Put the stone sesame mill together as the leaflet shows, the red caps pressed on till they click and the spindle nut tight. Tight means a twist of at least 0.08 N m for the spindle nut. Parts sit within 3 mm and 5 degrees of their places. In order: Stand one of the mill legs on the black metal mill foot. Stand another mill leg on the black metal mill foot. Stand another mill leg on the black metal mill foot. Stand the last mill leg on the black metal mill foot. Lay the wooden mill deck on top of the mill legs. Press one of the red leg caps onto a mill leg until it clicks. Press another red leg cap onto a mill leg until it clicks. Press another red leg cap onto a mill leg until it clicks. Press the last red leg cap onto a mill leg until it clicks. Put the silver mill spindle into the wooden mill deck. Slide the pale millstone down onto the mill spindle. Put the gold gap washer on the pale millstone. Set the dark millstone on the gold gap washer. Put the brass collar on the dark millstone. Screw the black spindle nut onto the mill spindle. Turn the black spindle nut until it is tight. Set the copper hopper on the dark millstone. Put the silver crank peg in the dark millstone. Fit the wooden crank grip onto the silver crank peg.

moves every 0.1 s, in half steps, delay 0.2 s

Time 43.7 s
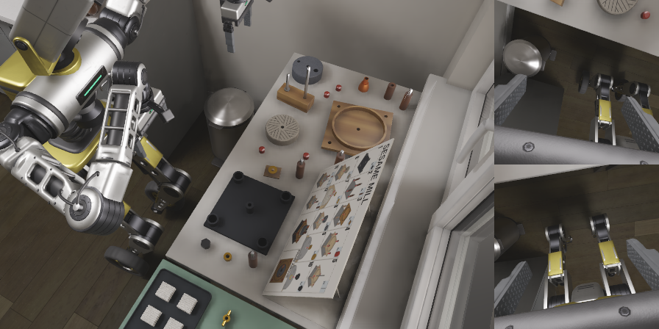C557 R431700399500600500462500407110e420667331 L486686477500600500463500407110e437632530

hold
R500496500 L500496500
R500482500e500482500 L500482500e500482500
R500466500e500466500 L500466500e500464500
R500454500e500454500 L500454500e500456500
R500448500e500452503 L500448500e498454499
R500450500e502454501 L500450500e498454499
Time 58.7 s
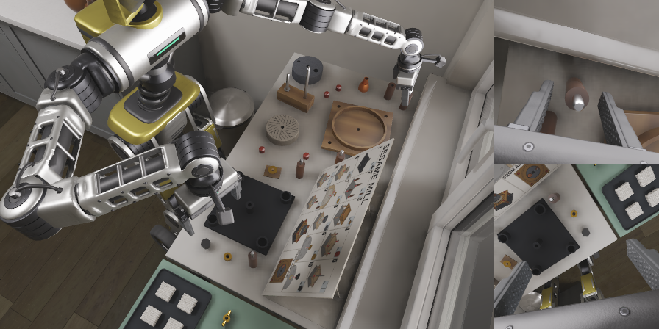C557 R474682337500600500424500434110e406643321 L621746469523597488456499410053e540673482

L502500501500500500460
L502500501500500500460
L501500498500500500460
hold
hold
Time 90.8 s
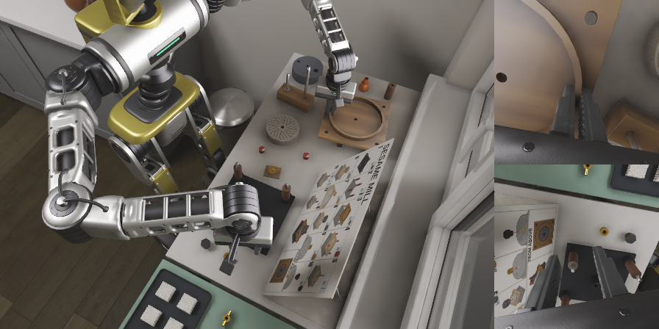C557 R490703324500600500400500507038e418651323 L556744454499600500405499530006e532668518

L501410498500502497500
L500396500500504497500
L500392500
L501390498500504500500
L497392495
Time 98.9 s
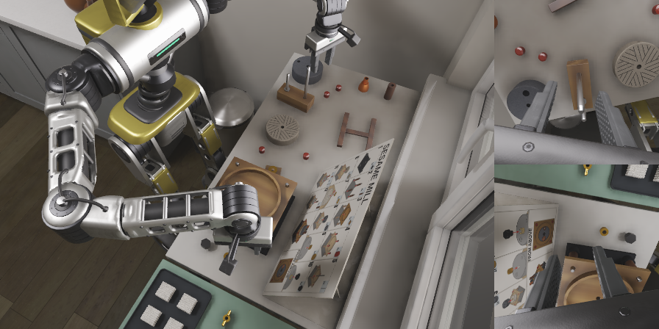C557 R490703324500600500400500507038e418651323 L548709472500600499420499440045e519652538

L530590536500468500500
L513606515501470498500
L502610504501472498500
L498604499500474500500
L498592499500478500500
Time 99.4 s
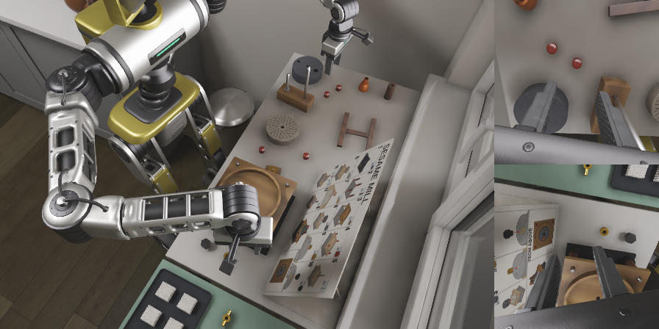C557 R490703324500600500400500507038e418651323 L559729485500600500442500419045e517652539

L498566499500484500500
L498530499
hold
hold
hold
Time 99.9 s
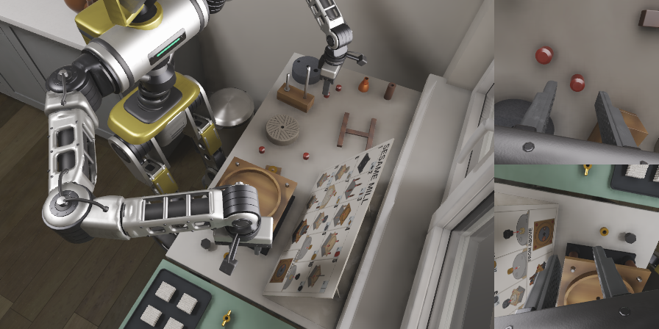C557 R490703324500600500400500507038e418651323 L558749485499600500456500410045e522657534

hold
L500522500
L498542499498500499500e514508485
L498544499
L501530498
L497518500
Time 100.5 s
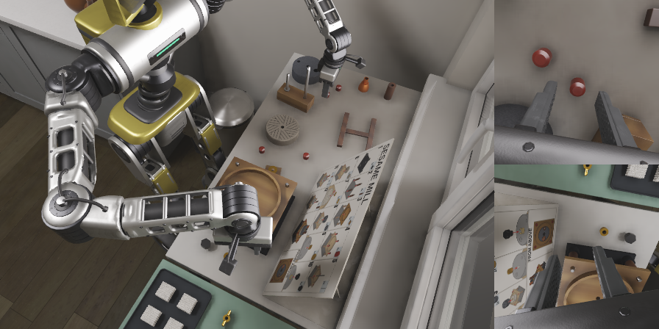C557 R490703324500600500400500507038e418651323 L558754485500600500456500410045e523658533

hold
hold
L500500500500500500460
L500500500500500500460
L500500500500500500466
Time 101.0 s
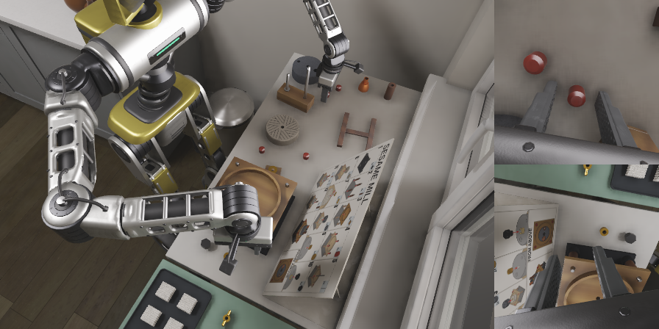C557 R490703324500600500400500507038e418651323 L558758485500600500456500410045e524660532

hold
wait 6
L502464501500506500500
L502428501500512500500
L498404499500518500500
L497396495502524501500
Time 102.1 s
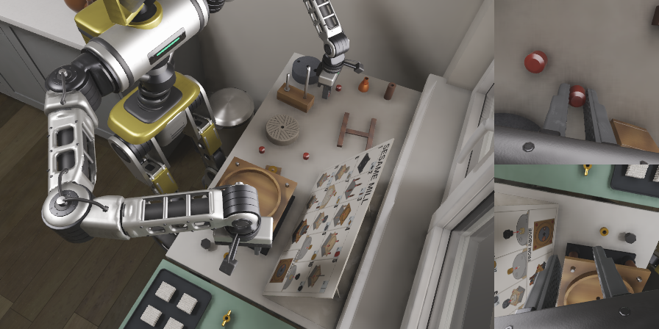C557 R490703324500600500400500507038e418651323 L558755485500600500455500411018e523659533

L494394482502528501500
L485404460500532500500
L473430433500532500500
L465458412502532501500
L461482398502530501500
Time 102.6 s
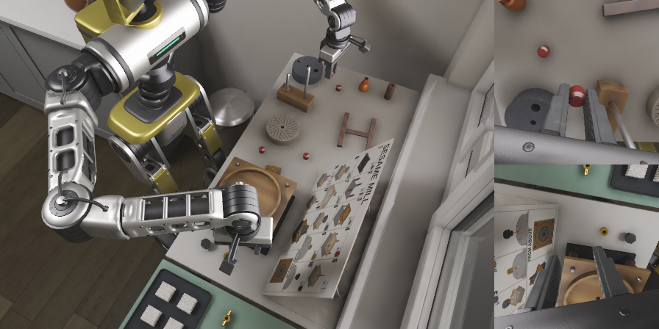C557 R490703324500600500400500507038e418651323 L557730482500600500438500421018e518653538

L457496395500526500500
L457500395499526502500e554516428
L457500395499526502500
L456500397500526500500
L450500402500526500500
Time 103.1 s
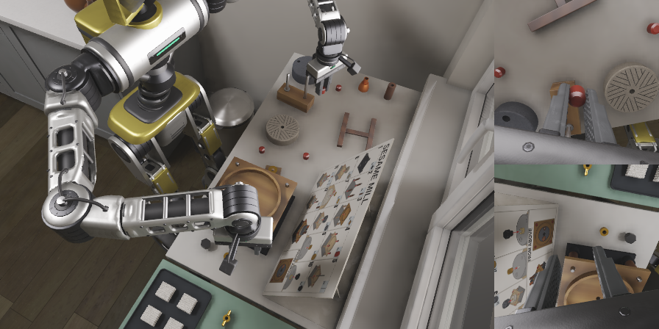C557 R490703324500600500400500507038e418651323 L547722457500600500419500442018e530657524

L440498408498526499500
L430498414497526500500
L420496424499526502500e519512414
L412496434500526500500e515504410
L406496439500526500500
